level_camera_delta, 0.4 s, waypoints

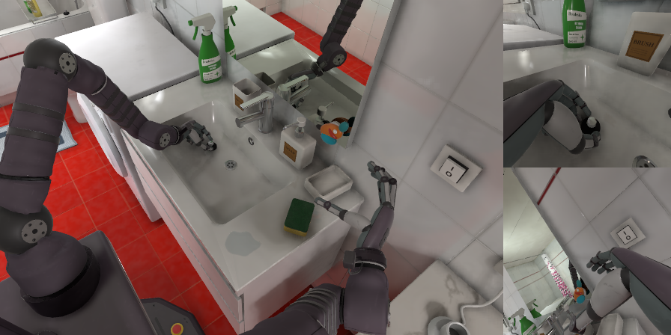R 207 574 425, -38 10 92, 84 -39 39, 114, tips 15 -24 137, 21 109 141, 4 109 141, -13 110 136, -28 111 118. L -146 894 851, 64 76 7, 11 0 -99, 19, tips 15 -17 139, 15 -67 141, 7 -35 80, -9 -32 70, -22 -32 63. Camera 919, 1 77 64, 100 -1 0

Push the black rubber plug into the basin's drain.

R500500500500500500500 L500500500500500500491t500493500i500507500m500500500r500499500l500500500
